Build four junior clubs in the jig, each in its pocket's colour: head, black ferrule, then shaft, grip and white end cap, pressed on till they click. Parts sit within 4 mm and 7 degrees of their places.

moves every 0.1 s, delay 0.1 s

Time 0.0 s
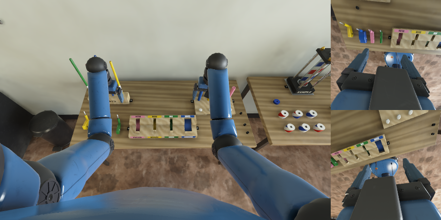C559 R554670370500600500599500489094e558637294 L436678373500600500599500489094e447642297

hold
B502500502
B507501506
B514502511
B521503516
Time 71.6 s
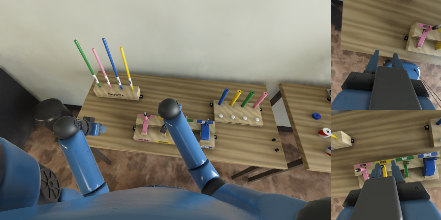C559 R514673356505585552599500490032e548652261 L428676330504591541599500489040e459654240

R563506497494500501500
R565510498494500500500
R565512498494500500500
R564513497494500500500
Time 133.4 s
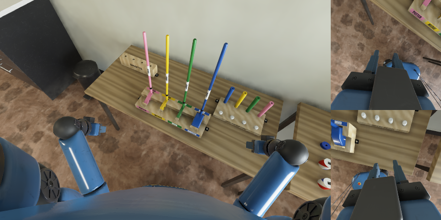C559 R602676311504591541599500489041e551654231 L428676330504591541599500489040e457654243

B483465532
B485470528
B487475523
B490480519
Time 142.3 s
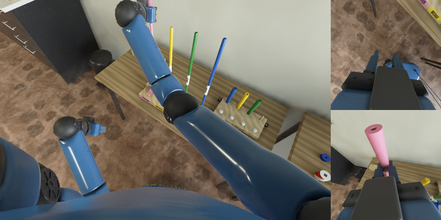C559 R490593424521542588597500477018e516600310 L428676330504591541599500489040e459654241

R500505500
R500508500
R500519500
R500530500
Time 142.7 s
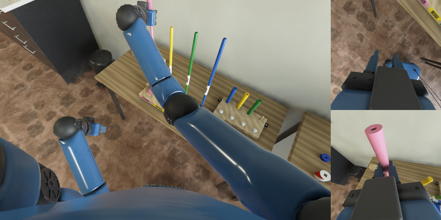C559 R490596424521542588597500477018e517601310 L428676330504591541599500489040e459654241

R500538500
R500541500
R500544499
R500542499
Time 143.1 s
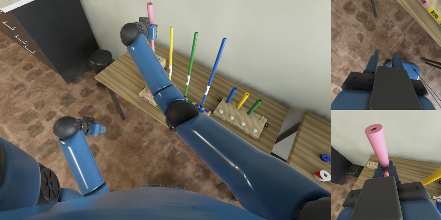C559 R490612425521542588597500477018e518607307 L428676330504591540599500489040e459654241

R500534500499500500500
R501525500498500500500
R501519501498500500500
R501525501496500500500
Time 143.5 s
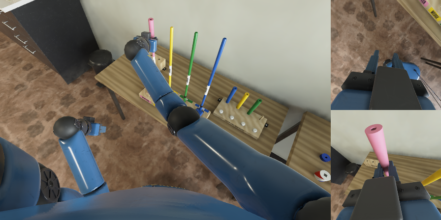C559 R490625425521542588597500477018e519611306 L428676330504591541599500489040e459654241

R501525502495500500500
R501522502
R501512501496501500500
R501504499498501500500
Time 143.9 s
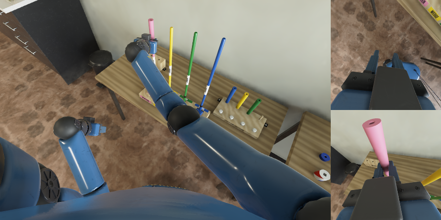C558 R489627426521542588597500477019e519610307 L428676331504591541599500489040e458654242

R501503499
hold
hold
R500500500500500500500
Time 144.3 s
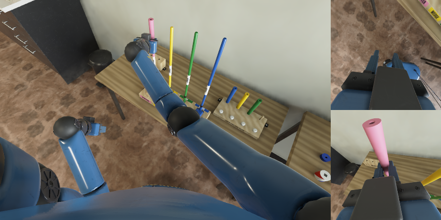C559 R490627425522542588597500476018e519611306 L428676330504591541599500489040e459654241

hold
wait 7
R500500500500500500527
hold
hold
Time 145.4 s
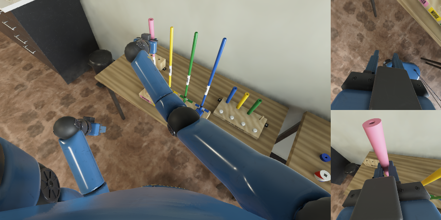C559 R490627425522542588597500476018e519611305 L428676330504591541599500489040e459654241

hold
R500499500
hold
R500499497
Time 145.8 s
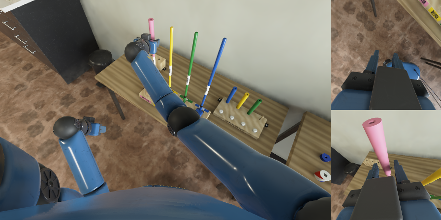C559 R490627425522542588597500476045e519611305 L428676330504591540599500489040e459654241

R497497485498500500500
R495496470
R497497453
R502500442
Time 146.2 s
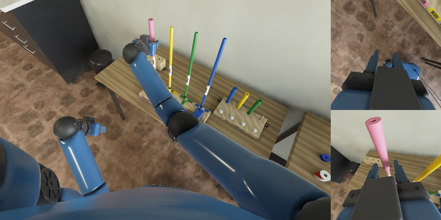C559 R489626418521544587597499476045e519616301 L428676330504591540599500489040e459654240

R512507439500501500500
R521515443
R528523448500501500500
R534528453
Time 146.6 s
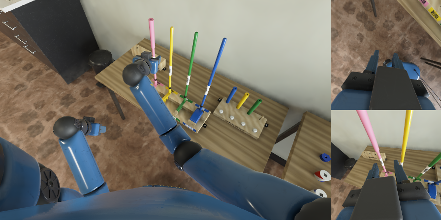C559 R493629393521544587597500476045e526635284 L428676330504591541599500489040e459654241

R539531458500502500500
R543532463500503500500
R546533468500503500500
R549534473500503500500
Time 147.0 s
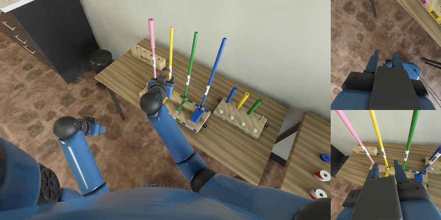C559 R509641374523544587597500474045e540649266 L428676330504591540599500489040e459654241

R551535479500503500500
R553535483500504500500
R554534487500505500500
R554534491500505499500
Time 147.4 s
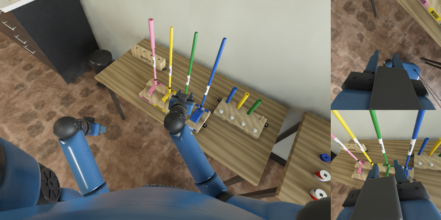C559 R531657365527544586595500470045e555654249 L428676330504591541599500489040e459654241

R554534496500505499500
R555534499500506500500
R556533503500506500500
R556532506501506500500
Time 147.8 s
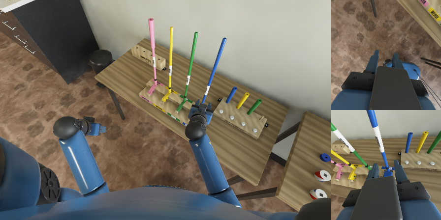C559 R556672363533544583593500463045e561655238 L428676330504591541599500489040e459654241

R555532509501507500500
R555532512500507499500
R555531515500507499500
R554530518500507500500
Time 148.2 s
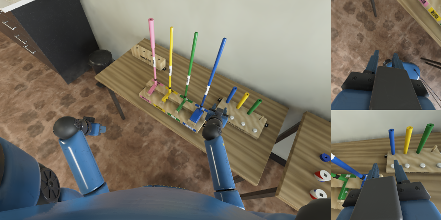C559 R580686366541543580589500454045e561655240 L428676330504591541599500489040e459654241

R553530521500507500500
R552529524500507499500
R548525527501506499500
R542520529500505500500
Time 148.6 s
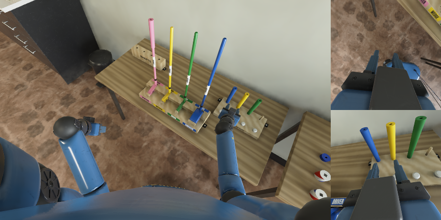C559 R603700375550543576584500445045e563654254 L428676330504591541599500489040e459654241

R530513526500504500500
R518506521500502500500
R508502511
R502499504
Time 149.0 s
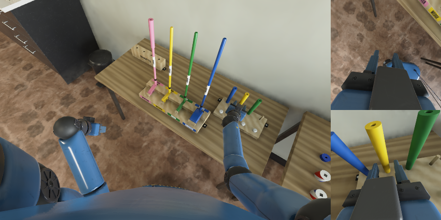C559 R617706385554542573581500441045e568649271 L428676330504591540599500489040e458654240

hold
hold
hold
R500500501500500500460
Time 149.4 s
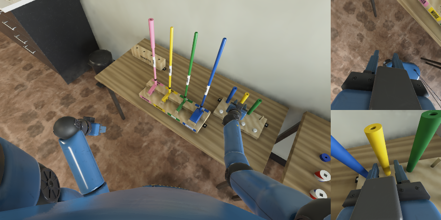C559 R618706387554542573581500441045e569648273 L428676330504591541599500489040e459654241

R500500500500500500460
R500499500500500500460
R500499500500500500460
hold
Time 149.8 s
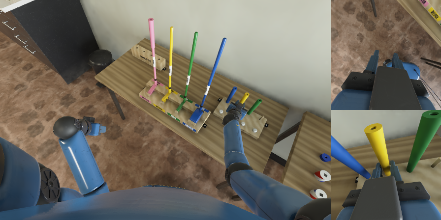C559 R618706387554542573580500441021e569648273 L428676330504591541599500489040e459654241

hold
R500498500
R500486500
R500473499
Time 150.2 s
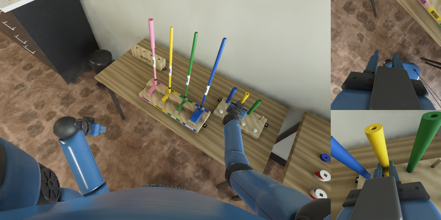C559 R618705387554542573581500441019e569648273 L428676330504591540599500489040e459654241

R500467499
R499466499
R495473498
R488479495
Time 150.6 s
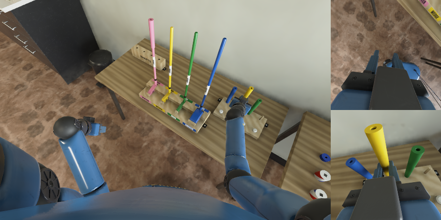C559 R617691386554542573581500441019e568650268 L428676330504591541599500489040e459654241

R477475489
R468465485
R462459482
R460457480
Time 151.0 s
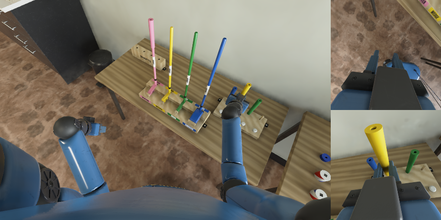C559 R606679381554543573581500441019e564652260 L428676330504591540599500489040e459654241

R460456481
R461456482
R461456483
R461455484
